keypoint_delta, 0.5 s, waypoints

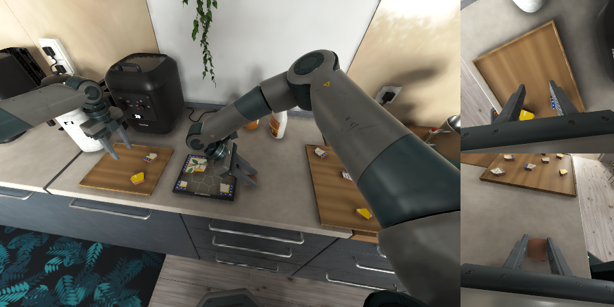R 87 545 395, 70 71 -8, -12 0 -99, 43. L -432 514 504, 0 100 0, 42 0 91, 56. Base. Head -6 46. Camera 585, 0 72 69, 100 0 0

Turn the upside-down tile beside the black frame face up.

R566451493380566503382565523 L501499500 B500500500 E501500
